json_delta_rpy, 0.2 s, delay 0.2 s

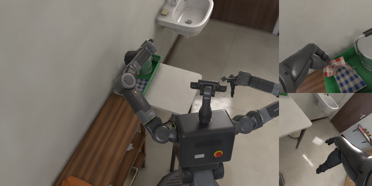R 386 -275 151, 0 0 -100, 98 -19 0, 96, tips 15 -12 123, 24 106 124, 7 106 126, -10 40 66, -21 39 60. L 643 315 199, 7 11 -99, -49 -86 -13, 0, tips 15 -39 125, 24 -50 126, 6 -52 126, -10 -42 61, -21 -40 55. Base. Camera -883 466 1656, 65 -9 -75, -14 -99 -1

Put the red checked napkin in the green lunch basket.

{"right": {"position": {"x": -0.1, "y": -0.3, "z": -0.1}}, "left": {"position": {"x": -15.2, "y": -25.8, "z": -3.6}, "rotation": {"roll": -3.1, "pitch": 1.4, "yaw": 0.0}}}
